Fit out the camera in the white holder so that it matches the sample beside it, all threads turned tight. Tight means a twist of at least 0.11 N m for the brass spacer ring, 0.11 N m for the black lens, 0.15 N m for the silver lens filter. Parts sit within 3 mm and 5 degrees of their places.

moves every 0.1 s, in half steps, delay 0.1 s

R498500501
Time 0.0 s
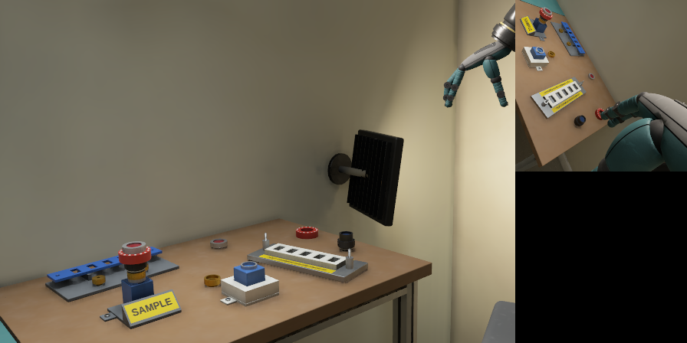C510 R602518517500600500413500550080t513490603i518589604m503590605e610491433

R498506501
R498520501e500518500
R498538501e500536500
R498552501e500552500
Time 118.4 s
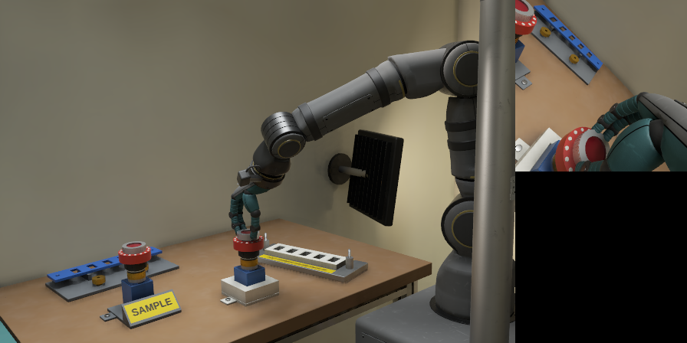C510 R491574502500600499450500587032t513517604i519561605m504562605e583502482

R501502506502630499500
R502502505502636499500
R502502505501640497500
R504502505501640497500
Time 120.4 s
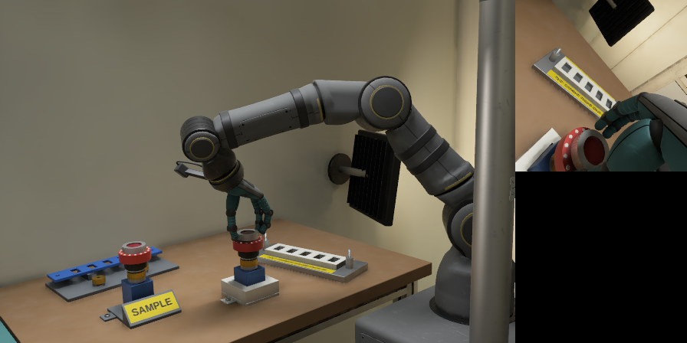C510 R491574503500600500570500572048t513509605i518570605m504570605e551516488

R503498501500356500500
R503498501500352500500
R503498501502352499500
R503498501502354499500
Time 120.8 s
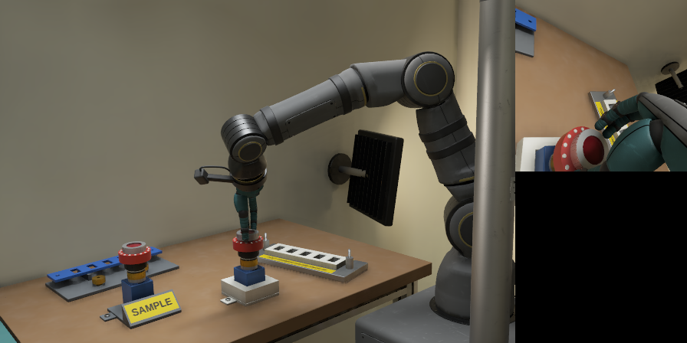C510 R491574503500600499499501600048t513509605i518570605m504570605e567506485

R501498502500360500500
R501498502500370500500
R499498503499384503500
R499496503500396504500
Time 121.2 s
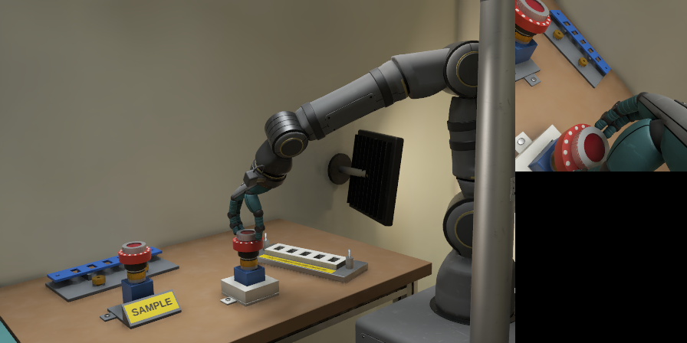C510 R492574502502600500424502565048t513509605i518570605m504570605e586502481

R498496505500406504500
R498496505499408503500
R498496505499408503500
R497496503499404503500
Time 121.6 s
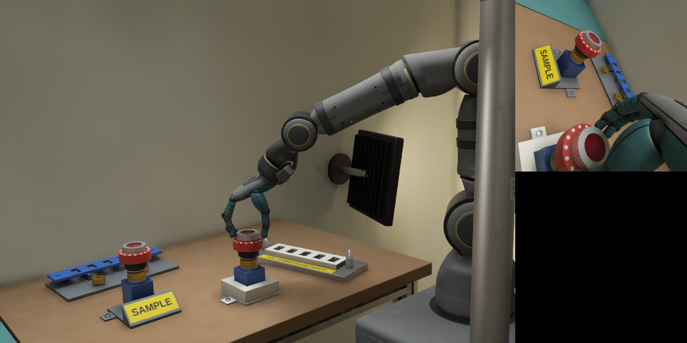C510 R492574503502600500403502526048t513509605i518570605m504570605e589502481

R497496503499398503500
R496496502499386503500
R496498502499372503500
R496498502499360503500
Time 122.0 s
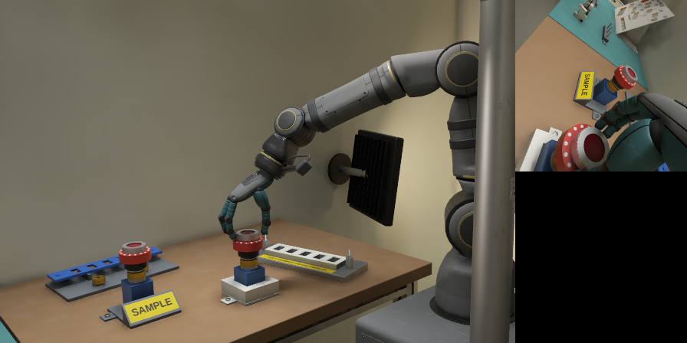C510 R491574503502600501408502461048t513509605i518570605m504570605e582503486

R498498501497354503500
R500498500496350502500
R503500501498350501500
R503500503497350499500
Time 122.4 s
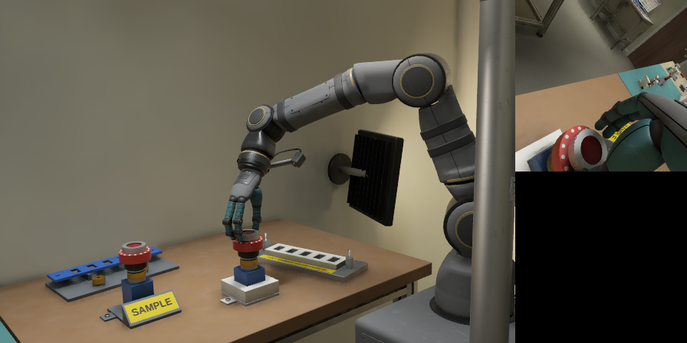C510 R491574502500600501455501411048t513509605i518570605m504570605e569506491

R503500503499350498500
R503500503499354498500t500505500i500495500m500495500
R503500503499362498500
R503500501499388498500i500495500
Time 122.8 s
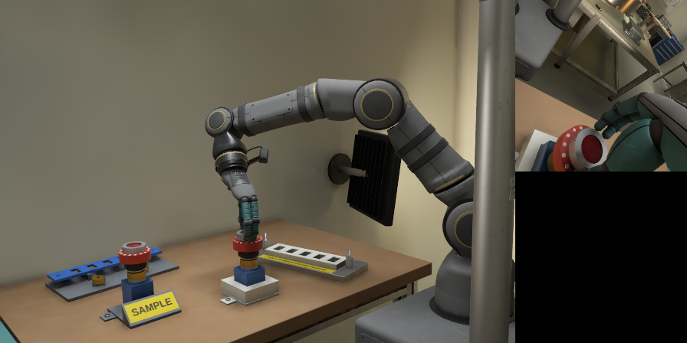C510 R491574503499600500543501410042t513512605i518567605m504566605e551518498

R501500502499430498500t500504500i500495500m500495500
Rt500499500i500495500m500495500
Ri500498500
R503498501502514499500i500501500m500495500
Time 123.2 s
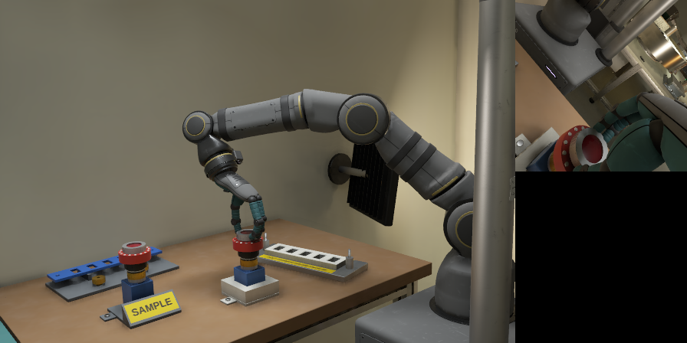C510 R491574503500600500568500427038t513512605i518563605m504561605e546523498

R501498502500550500500t500505499i500497499m499500500
R501498502500588500500t501513498i500492498m500497499
R502500504500618500500t501519496i499488497m500496498
R501498502500636500500t502520496i499487498m500494498e581436480
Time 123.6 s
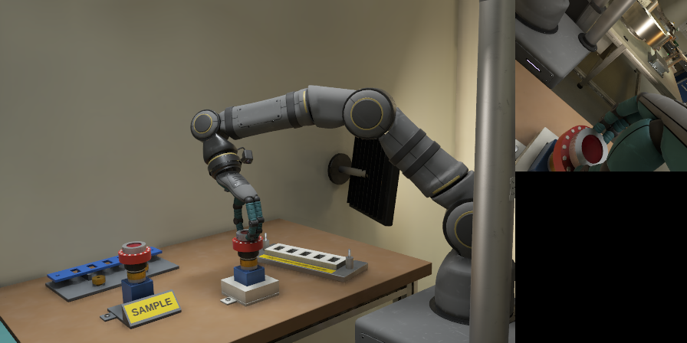C510 R491574502500600500537500407035t512514604i518562605m503561605e551518499

R501498502500646500500t502520496
R501498502498648501500t503520496i500486497m500493498
R502498504498650501500
R502498504498646501500
